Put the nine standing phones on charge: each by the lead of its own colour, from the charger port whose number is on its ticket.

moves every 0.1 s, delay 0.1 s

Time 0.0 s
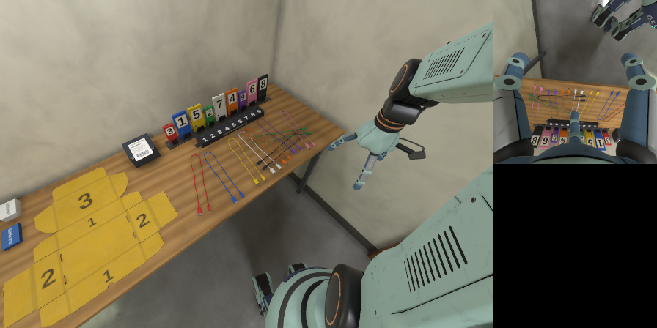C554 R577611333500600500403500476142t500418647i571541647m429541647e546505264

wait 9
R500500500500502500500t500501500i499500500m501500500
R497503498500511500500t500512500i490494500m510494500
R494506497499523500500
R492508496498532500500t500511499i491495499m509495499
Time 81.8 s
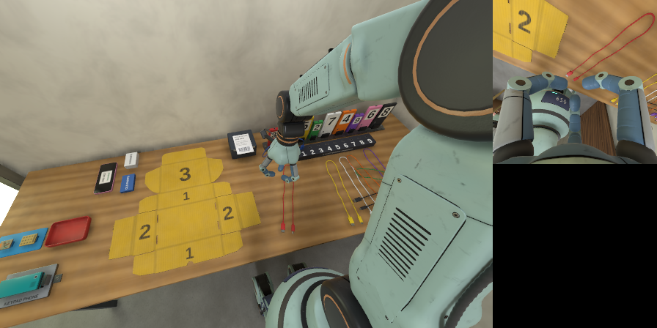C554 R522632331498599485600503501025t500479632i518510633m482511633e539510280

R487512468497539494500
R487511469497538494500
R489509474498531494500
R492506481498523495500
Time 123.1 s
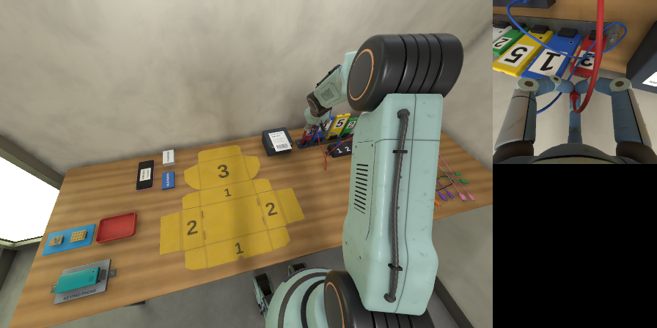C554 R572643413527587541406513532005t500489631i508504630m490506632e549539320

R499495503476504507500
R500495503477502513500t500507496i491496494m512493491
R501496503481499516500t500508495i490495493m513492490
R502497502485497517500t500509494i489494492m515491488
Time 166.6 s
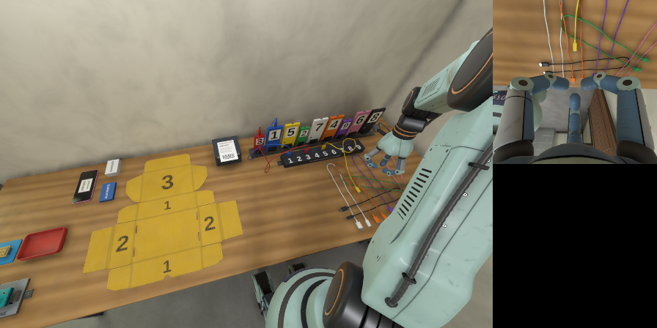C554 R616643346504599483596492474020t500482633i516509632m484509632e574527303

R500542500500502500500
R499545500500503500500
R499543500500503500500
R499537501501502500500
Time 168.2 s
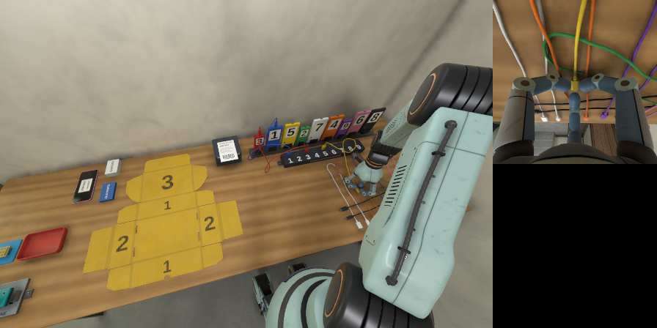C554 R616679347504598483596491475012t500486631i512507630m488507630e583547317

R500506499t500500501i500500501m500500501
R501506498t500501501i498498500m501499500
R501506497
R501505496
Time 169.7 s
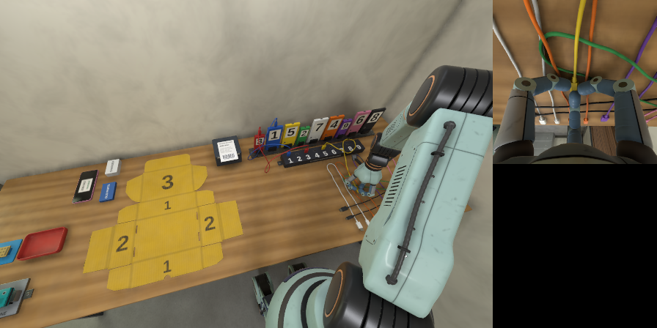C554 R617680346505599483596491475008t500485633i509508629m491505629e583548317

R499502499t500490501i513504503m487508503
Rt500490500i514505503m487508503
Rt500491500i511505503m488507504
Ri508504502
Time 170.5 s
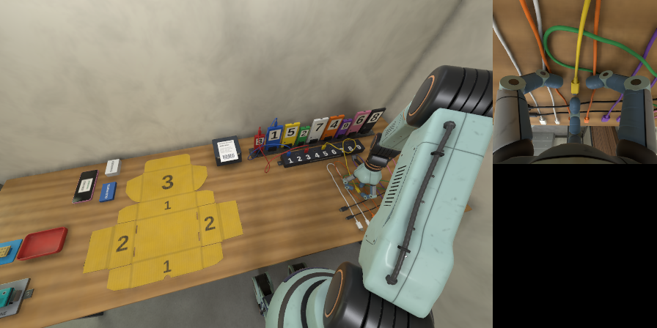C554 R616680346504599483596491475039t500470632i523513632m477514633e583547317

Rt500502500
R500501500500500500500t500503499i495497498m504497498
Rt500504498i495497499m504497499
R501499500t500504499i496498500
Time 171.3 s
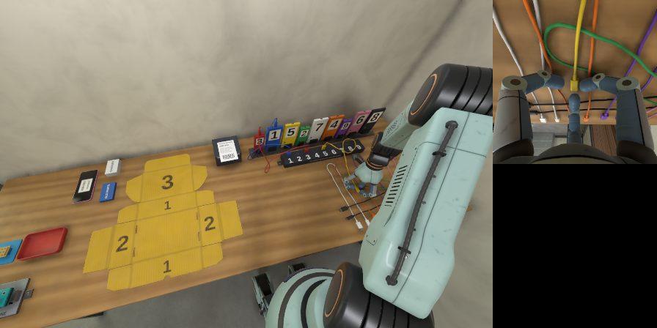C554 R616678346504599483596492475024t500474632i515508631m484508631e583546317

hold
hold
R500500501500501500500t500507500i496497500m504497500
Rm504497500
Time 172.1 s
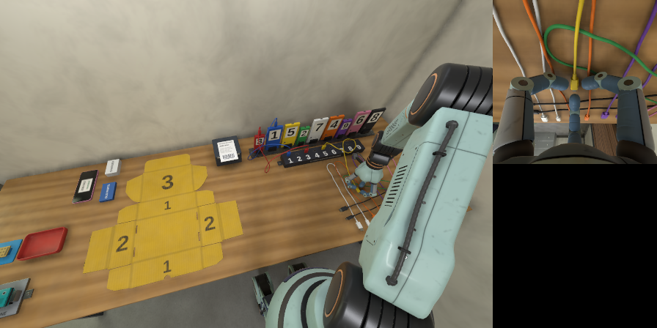C554 R616678346504599483596492473021t500482632i516509633m483510633e583547317

R499505501500501500500t500499499i499499499m501499499
R500509500t500502499i496498498m504498498
R501507499t500504501i497498501m503498501
Rm502499503
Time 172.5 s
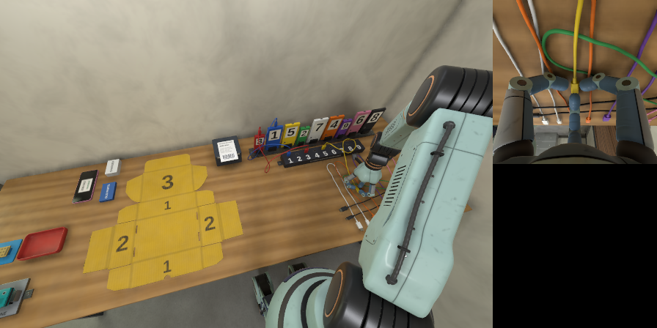C554 R616680347504599483596491472015t500482632i513507631m487507629e584548318

R500503498t500504501
R500503497t500501499i499499499m499501502
Rt500503498i495497497m502499501
Rt500504497i494497496m502499500
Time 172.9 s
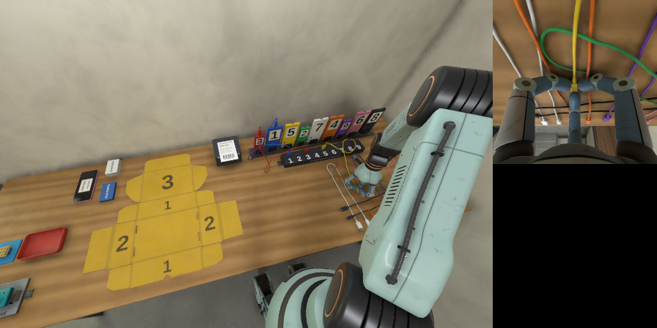C554 R617680346504599483596491472011t500485632i513507632m490506629e584548317

Rt500504498i494497497m502499501
hold
hold
R500494499
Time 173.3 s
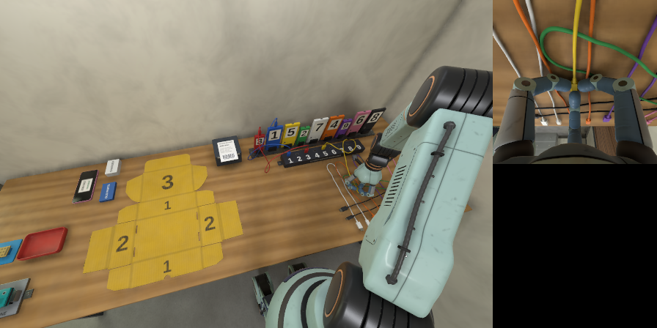C554 R617680346504599483596491472009t500485632i512507632m492504628e584548317

R500485499t500504498
R500475499
R500467500t500502499i497497498m499501501
R498457502500497501500
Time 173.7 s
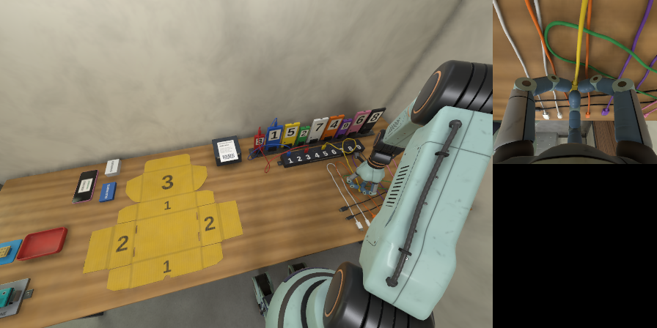C554 R617670346504599484596492472008t500486632i511508632m492505629e581541313

R494450505502492502500m499501502
R485454511505480504500i498497498
R477463517508469506500
R472474522509462506500
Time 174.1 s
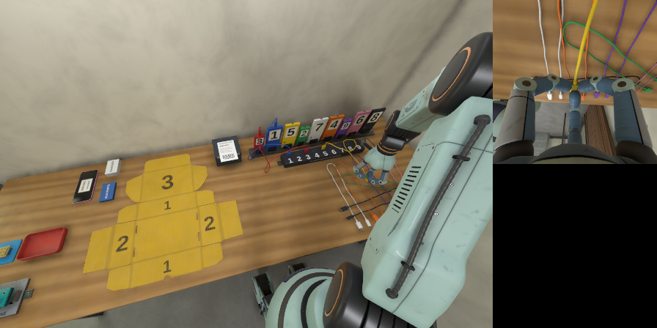C554 R610651350502600492600498499008t500486632i511508632m491505630e574529305

R471482523510460505500m499500501
R471486523511459504500t500501500i499498499m498501501
R471487522512459502500
R470487523512459500500
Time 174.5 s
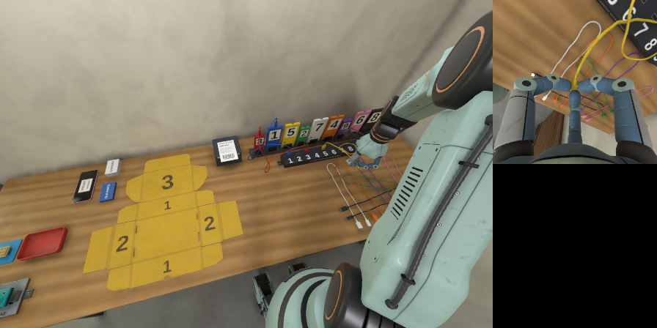C554 R599645359498600505587499550009t500486632i511508633m491505630e567524301

R471487522512460498500t500500499
R471486523513459496500i500499500
R470486523513460495500
R471486523512461493500t500502499i497498498m501500500
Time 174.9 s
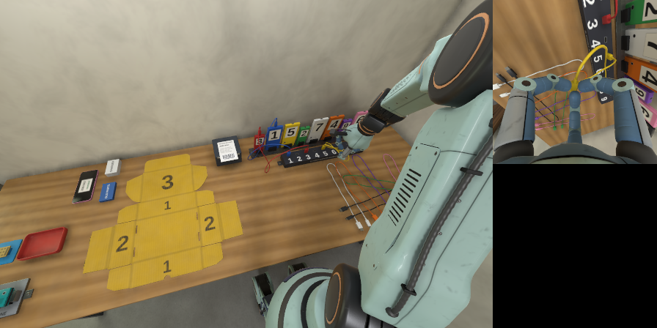C554 R586639370495598521542483589010t500485632i511508633m490506631e561520298

R471487523513461492500t500504498i495496496m503498498
R471487522513461490500
R471487522513462489500t500504498
R470487522513463488500m500500501
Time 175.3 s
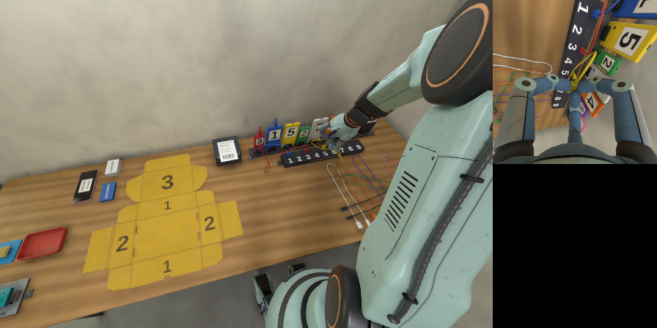C554 R572632381491593537477462590007t500486632i509508632m492505629e556518296

R470486523514463486500t500503499i498496498m498501502
R471486523514464484500t500502499i499496498m497502503
R471488522513465484500i500496499
R471490523513467483500t500501499
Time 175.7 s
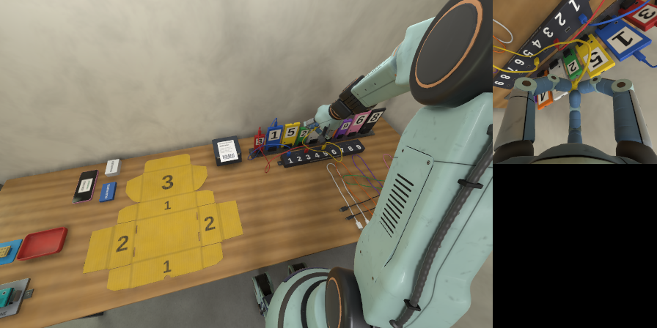C554 R560627390489587548432458560009t500486632i509508632m491506631e552518296

R473495524513470484500i501497499
R478509525510477487500
R484523524506486492500m499500500
R490529520503493496500t500501500
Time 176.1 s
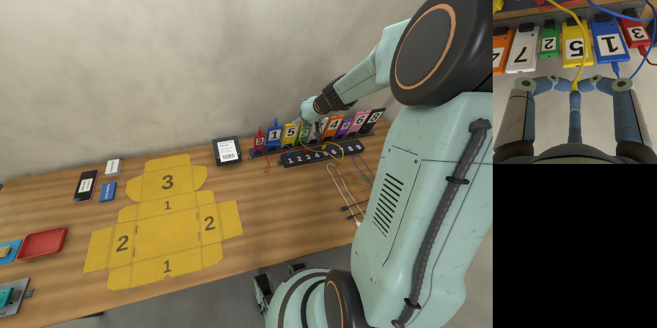C554 R549630402486582556407470521010t500485632i511507633m489506632e549522302

R495527514i498498499
R499516508t500503499i497498498m501499499
hold
hold
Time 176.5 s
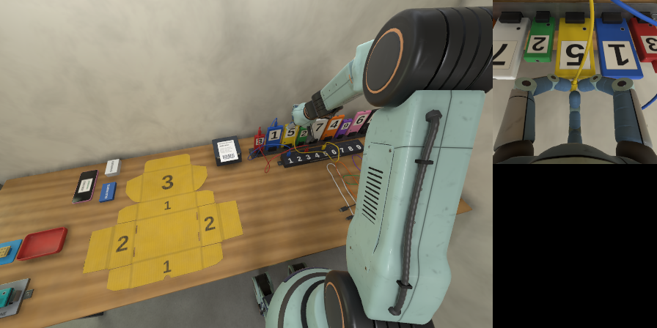C554 R548637406486581557406471519010t500486633i511507633m489506631e549527308

Rt500502499
Rt500501499i498497498
R500501500m499501501
R500505498499500499500i499498499
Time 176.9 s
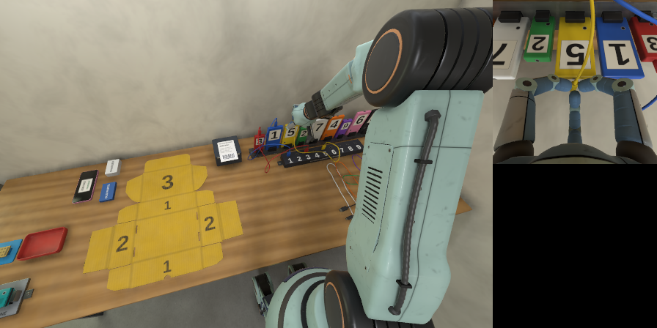C554 R548637406486581557406471519010t500486633i511508633m490506631e549527308

R501509497497500499500
R501508498t500501500
R501506500
R500506500
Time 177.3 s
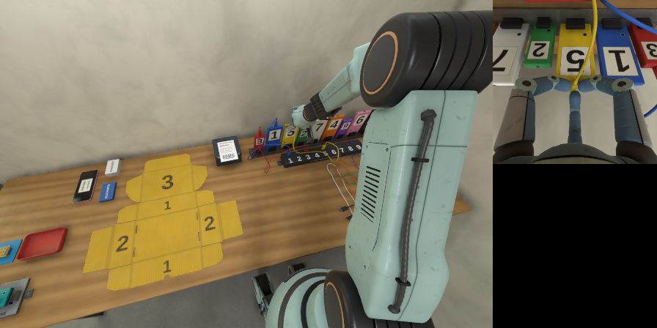C554 R548640405487583555406472519010t500486633i511507633m489507631e549528310

R499506501t500501499
R499506501t500501499i500499500
R499507501499500499500t500499500i502500501m500501501
R499507501498501495500t500497500i504502501m498502501
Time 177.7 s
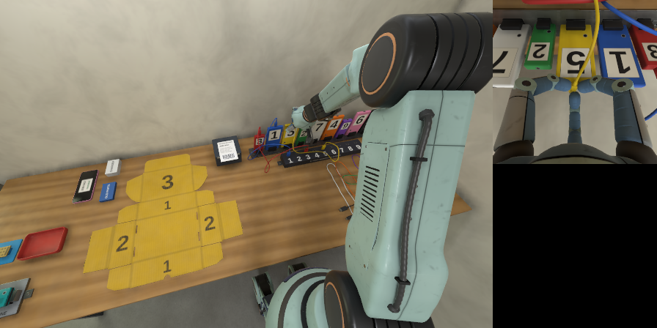C554 R548640406487582555406472519011t500485633i510508632m488507630e549528310

R499507501498502492500
R499506500500503491500
R499505501502502492500
R499505501502501494500m500500503
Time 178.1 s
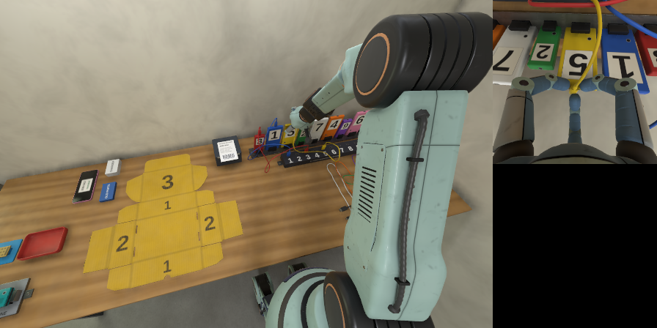C554 R548641406499583556404484522017t500483633i514510633m486508629e546528310

R499505501502501496500m500501504
R498505501504501497500
R500505500506501498500m499501505
R503504501506500501500m500501505
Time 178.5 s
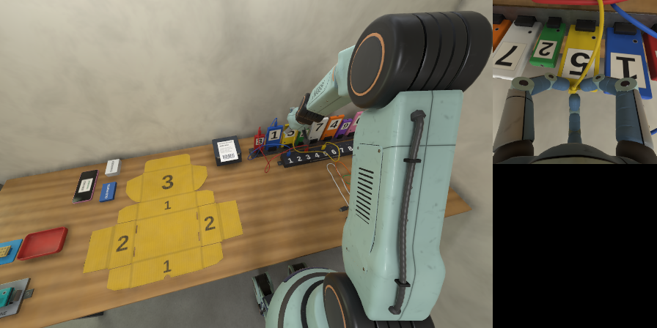C554 R548641406503580560403486522018t500482633i514510633m485508630e545528310

R503504501505498505500
R502504501504497508500
R500505501502497510500m502500502
R500505501500497511500
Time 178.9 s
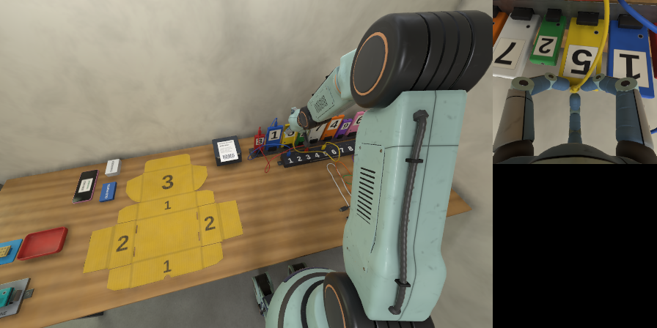C554 R548641406494574567405476518019t500482633i514509633m484509633e547528310

R500505500500496511500t500501500i499499500m502499501
R499506500504497508500t500503499i497497498m505498498
R499505501508499505500t500504498i495497497m507496495
R501502501506500502500
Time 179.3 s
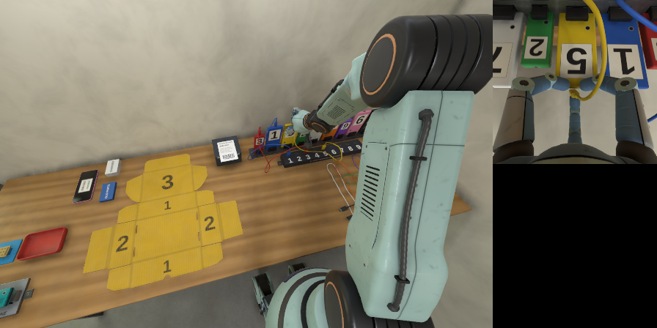C554 R547642406483570569407464513017t500484632i513507632m483510634e550530311

R500501501
R500500501
R500499501t500501499i497499498m505497497
Rt500502499i496498498m505497497
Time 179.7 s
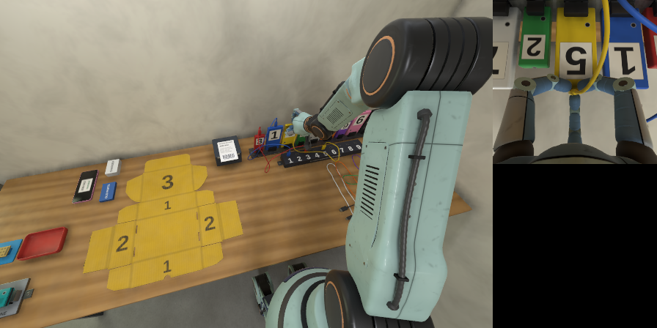C554 R548641406482567572408463512013t500486631i512506631m486508631e551530311

R500499501
Ri495498497m504497498
Rt500503499i494497497m505496498
Rt500504499i493496496m505497498
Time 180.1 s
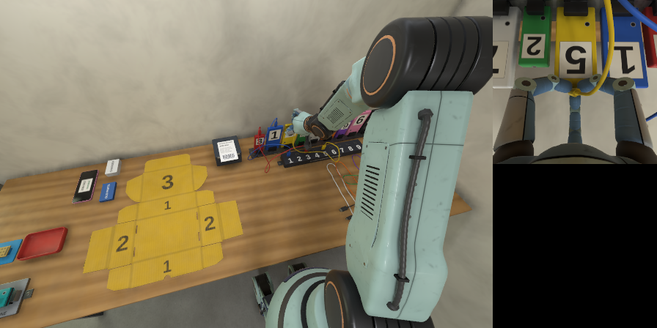C554 R548641406482567572408463512010t500487630i511506631m489507630e551530311

Rt500504498i492496495m505496497
hold
R501499501
Rt500502499
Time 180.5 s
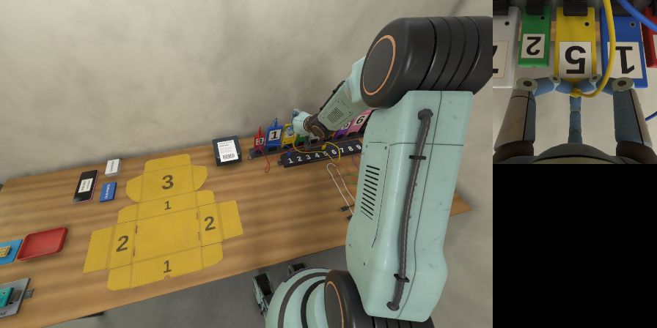C554 R547641406482567572408463512007t500489630i511505631m490507630e551529311

hold
hold
Rt500503500i496498499m504496498
Rt500502500i499500501m503497499
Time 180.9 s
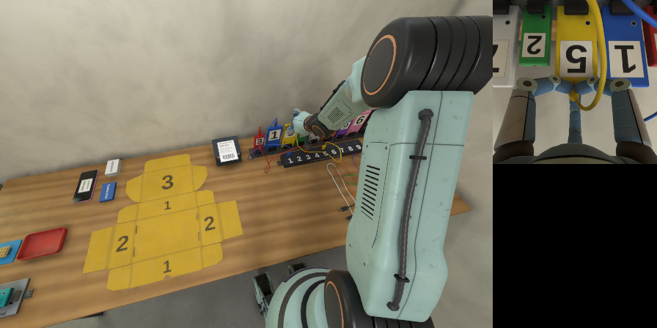C554 R548641406482567572408463512004t500488630i507504629m490506630e551529311

hold
Rt500503499m503497498
R500501500i499499499
R500499500500501499500t500504498i497498498m504496496
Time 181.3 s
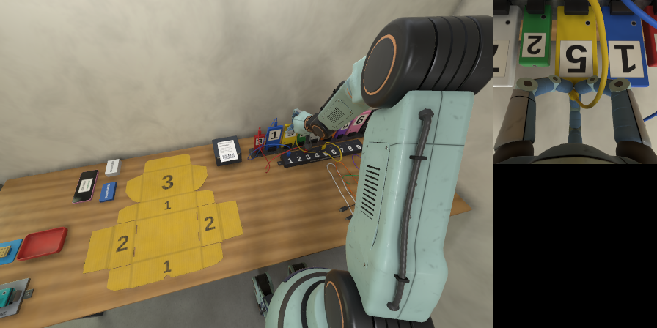C554 R548641406482567572408463512005t500488631i508504630m490506631e551529311

R500494500499501497500t500505497i496497497m506495495
R499489501497502494500t500505496i495497496m507494494
R499488502493504488500t500506496i495497496
R498490503488506483500t500507496i494496496m508493494
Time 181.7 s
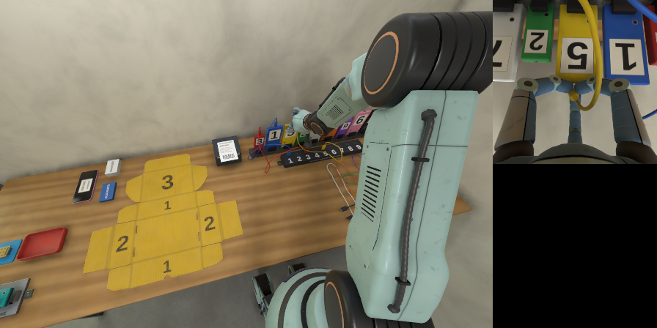C554 R548637407492572569405473517003t500489631i507504629m491506631e548527308

R497493503482507481500t500508496i493496496m509492493
R498493504477507482500t500509495i492495495m510491492
R499493504474506489500t500510494i491495494m512490490
R498494503473506497500t500510493i491494493m512490489
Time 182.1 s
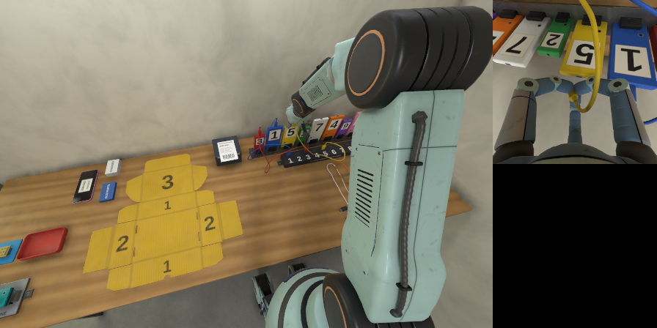C554 R548635407515587547404501528002t500489631i506503629m491506631e542529311

R498495504473504503500t500509494i493496495m510491491
R500495504474501508500t500510493i492495494m511490490
R501496503476499511500t500509494i494496496m510491491
R501497502481498512500t500510493i492495494m511490489
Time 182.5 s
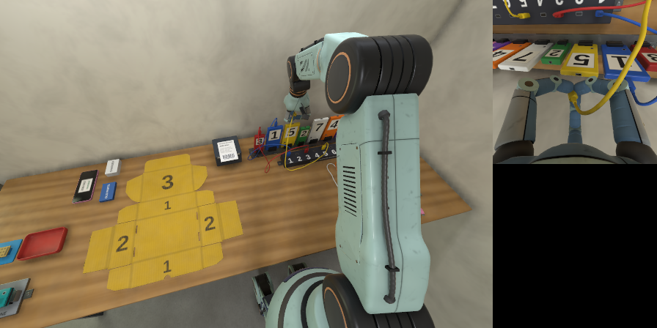C554 R547633408508599506405506529002t500490631i506503630m491506631e544543323

R500498501490498508500m512489489
hold
R500500499t500509494i494496496m510490491
Rt500507495i497497498m507491493
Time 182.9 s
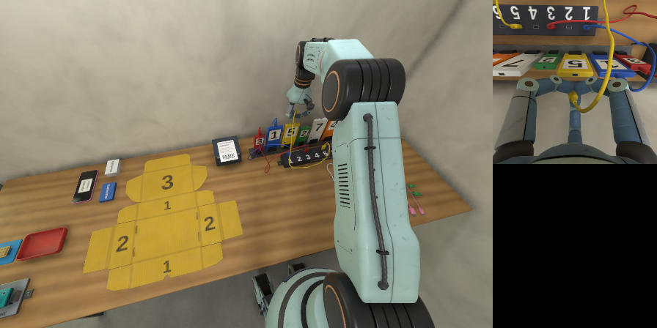C554 R547632408501600497404502527002t500490631i506503630m491506631e546548326

hold
hold
hold
hold
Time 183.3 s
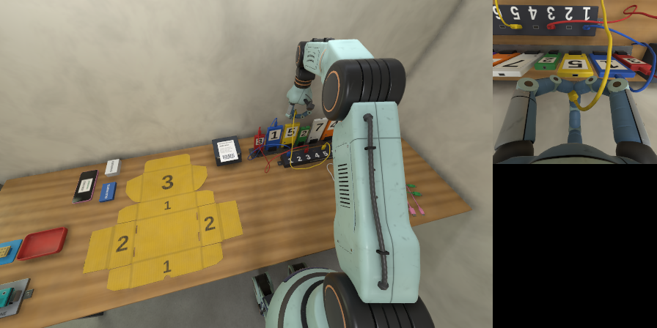C554 R547632408501600497404502527003t500489631i506503630m491505631e546548326

hold
hold
hold
hold
